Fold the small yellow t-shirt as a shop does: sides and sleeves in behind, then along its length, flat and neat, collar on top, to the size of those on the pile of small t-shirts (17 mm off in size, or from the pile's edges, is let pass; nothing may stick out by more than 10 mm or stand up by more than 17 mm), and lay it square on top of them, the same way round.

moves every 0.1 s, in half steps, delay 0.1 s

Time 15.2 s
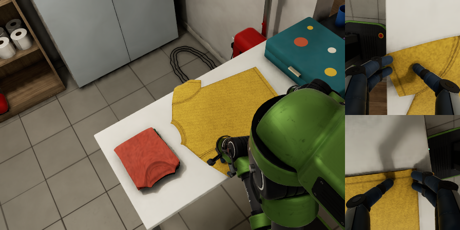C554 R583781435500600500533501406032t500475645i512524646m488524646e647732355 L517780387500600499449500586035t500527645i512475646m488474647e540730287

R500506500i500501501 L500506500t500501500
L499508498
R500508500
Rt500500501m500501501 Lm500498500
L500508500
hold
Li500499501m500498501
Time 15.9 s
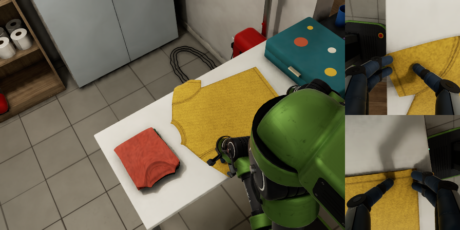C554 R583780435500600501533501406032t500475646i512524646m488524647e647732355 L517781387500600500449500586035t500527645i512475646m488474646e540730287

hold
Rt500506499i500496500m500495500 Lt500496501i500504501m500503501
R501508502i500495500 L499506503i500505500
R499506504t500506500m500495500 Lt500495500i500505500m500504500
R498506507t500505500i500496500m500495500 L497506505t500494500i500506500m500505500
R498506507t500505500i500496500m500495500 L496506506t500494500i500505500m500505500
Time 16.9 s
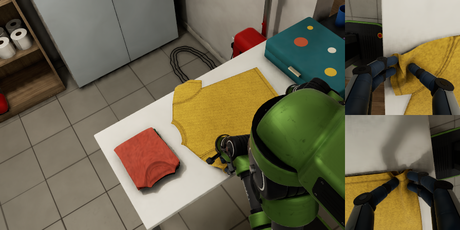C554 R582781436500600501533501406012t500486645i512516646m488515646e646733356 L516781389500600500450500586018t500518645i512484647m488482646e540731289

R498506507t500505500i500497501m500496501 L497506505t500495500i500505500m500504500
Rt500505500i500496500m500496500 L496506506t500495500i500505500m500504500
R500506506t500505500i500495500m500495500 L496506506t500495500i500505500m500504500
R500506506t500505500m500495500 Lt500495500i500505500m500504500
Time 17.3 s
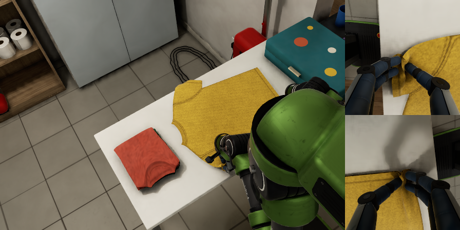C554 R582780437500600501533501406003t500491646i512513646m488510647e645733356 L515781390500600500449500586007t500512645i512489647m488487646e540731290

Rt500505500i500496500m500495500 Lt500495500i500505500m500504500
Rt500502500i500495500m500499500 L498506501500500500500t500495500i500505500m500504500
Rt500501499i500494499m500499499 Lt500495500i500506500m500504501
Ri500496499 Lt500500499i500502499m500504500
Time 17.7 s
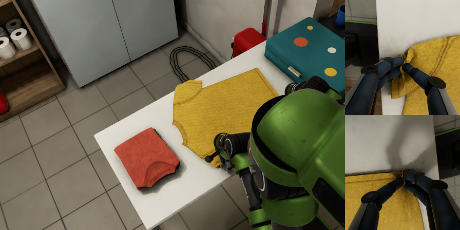C554 R582780438500600501533501406000t500494647i512511647m488509648e645733357 L515780390500600500449500586000t500507646i512493647m488491646e540732291

Rt500511495i500493497m500491497 Lt500501499m500505500
Rt500522489i500485493m500483493 Lt500500499m500506499
Rt500531480i500477488m500475487 Lm500506500
Ri500477488 Lt500498499i500502499m500502499
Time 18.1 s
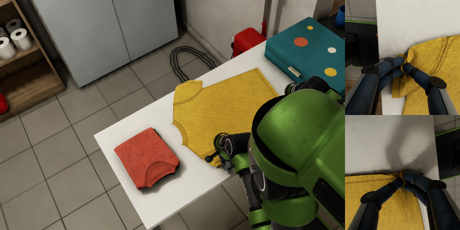C554 R582780438500600501533501406000t500495646i512509647m488508647e645733357 L515780390500600500449500586000t500508645i512494647m488494647e540732291

Lt500486493i500511495m500510495
Lt500476486i500519490m500518490
Lt500472482i500523487m500522487
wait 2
R502504499 L501502497
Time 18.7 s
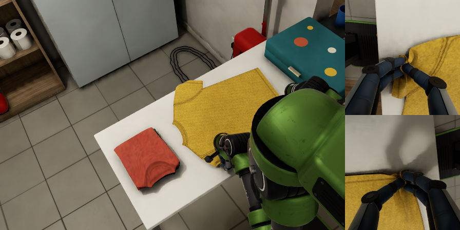C554 R582781438500600501533501406000t500496645i512509646m488508646e645733357 L515781390500600500449500586000t500507644i512496646m488496646e540732291

R501500497 L501500497
R503496495 L503496495
R504492492 L504490492
R505490490 L505488490
R506488487 L504486488
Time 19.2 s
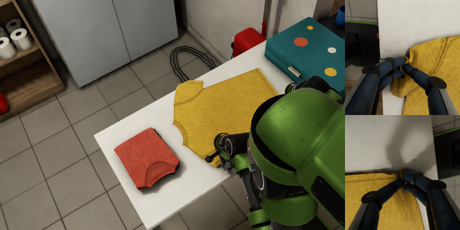C554 R582780437500600500533500406000t500496645i512509646m488507646e645733356 L515780390500600500449500586000t500507644i512496646m488496646e540731290

R506488485 L506488485
R506490485 L506490485
R506494485 L507494483
R507496483 L507494483
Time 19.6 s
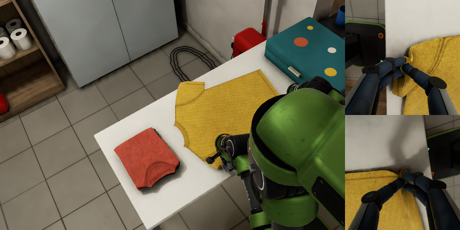C554 R583778435500600501533501406000t500496645i512509646m488507646e647732355 L516778387500600500449500586000t500507644i512496646m488496646e540731288

R507496483 L507496483
R508496480 L506498481
R509498482 L506498481
R507498483 L507498483
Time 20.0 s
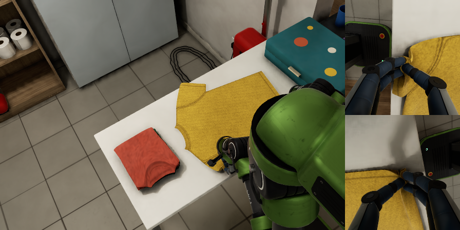C554 R584777432500600501533501406000t500496645i512509646m488507646e649731354 L517777384500600500450500586000t500507644i512496646m488496645e540730285

R506500485 L506500485
R504500488 L505500490
L504500492
hold
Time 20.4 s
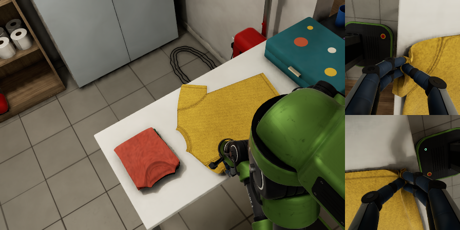C554 R585777429500600501533501406000t500496645i512509646m488507646e651731352 L518777382500600500449500586000t500507644i512496646m488496645e540729282

hold
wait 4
L500494500
R500498500 L499490503
R501496502 L497482505
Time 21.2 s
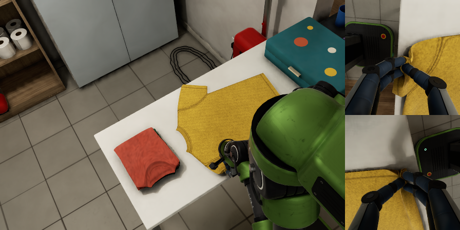C554 R585777429500600500533500406000t500496645i512509646m488507646e651731352 L518777382500600500449500586000t500507644i512496646m488496645e540728282

R499496504 L498476507
R499494504 L497470509
R497494505 L496466514
R497492505 L494462519
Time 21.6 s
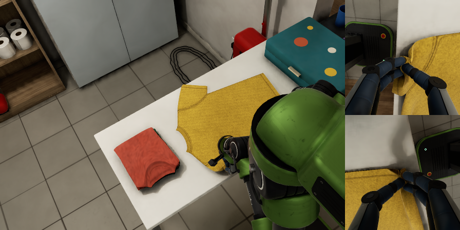C554 R585777430500600500533500406000t500496645i512509646m488507646e651731352 L518773383500600500449500586000t500507644i512496646m488496645e540729284

R498492507 L493460523
R499492509 L491460528
R497492509499500498500 L488460534
R497492509495500497500 L485462539
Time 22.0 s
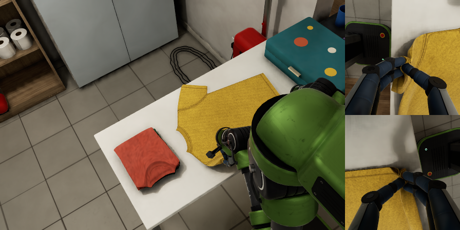C554 R584775431500600500533500406000t500496645i512509646m488507646e650731353 L516766388500600500449500586000t500507644i512496646m488496645e539731289

R495492510492500496500 L484464541
R496492512488500496500 L483470544497500499500
R496494512485500494500 L482474548496500499500
R496494514481500494500 L482480553491500497500
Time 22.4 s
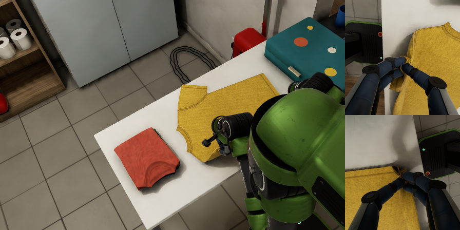C554 R584774433502600495533495406000t500496645i512509646m488507646e646732356 L514760395500600499450501586000t500507644i512496646m488496645e538734299

R494494515478500491500 L480484555488500496500
R495496516475500489500 L479486556483500493500
R495496516473500488500 L477490556480500492500
R494498515471500489500 L477494558476500491500
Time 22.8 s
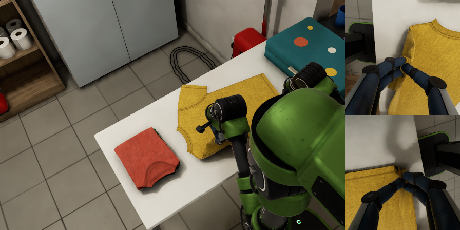C554 R583774436507598482532481407000t500496645i512509646m488507646e639735363 L510758404503600491450509586000t500507644i512496646m488496645e535736315

R494498515468500487500 L478500560473500490500
R494500515468500487500 L478504560471500489500
R495502516468500487500 L477508558468500487500i500521488
R495504516468500487500 L479514556468498487500
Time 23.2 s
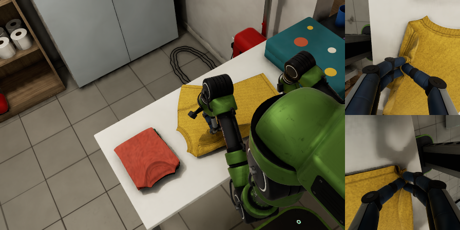C554 R582774438514592465530462413000t500496645i512509646m488507646e630736373 L506758414509596475451526583000t500507644i512496645m488496645e530734334

R494504515468500487500 L480518553468498487500
R494504515468500487500 L481522551468500487500
R496504512469500489500 L482526548471500489500
R496506512471500489500 L484532546473500488500
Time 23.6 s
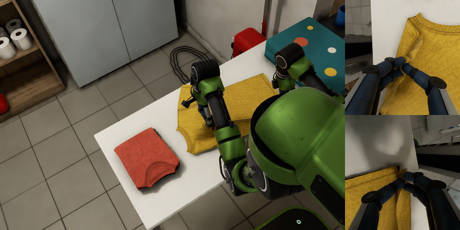C554 R581775440521583448527444422000t500496645i512509646m488507646e622735384 L503762424517588456453546575000t500506644i512496645m488496645e525728352

R496508512475500489500 L484536541473500490500
R497510509478500491500 L485540537478500491500
R497510509483500493500 L487540530481500494500
R498508507486500496500 L491540522485500494500
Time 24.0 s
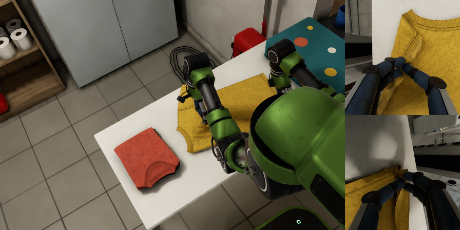C554 R580776442525572436523431431000t500496645i512509646m488507646e617733393 L500768431522579443457560567000t500506644i512496645m488496645e520721366

R498506507491500497500 L493538517491500497500
R499506504493500498500 L496534512495500497500
R499506503 L497528509497500499500
R499504503 L497522505
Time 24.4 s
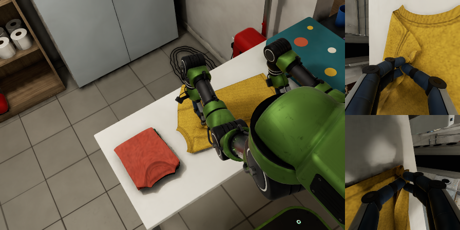C554 R580777444527567431521426436000t500496645i512509646m488507646e615731397 L499775434524575438458566563000t500506644i512496645m488496645e518715374

R498502501499500498500 L499516504500500500500
R500502500 L500510500
hold
hold
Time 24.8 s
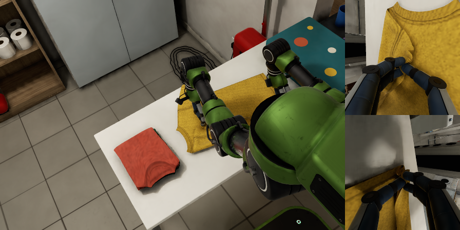C554 R580778444527567431521426436000t500496645i512509646m488507646e614731398 L499778435524574437458566562000t500506644i512496645m488496645e517713376

hold
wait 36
L502494493503500501500
L506488485507500502500
L510478473513500506500
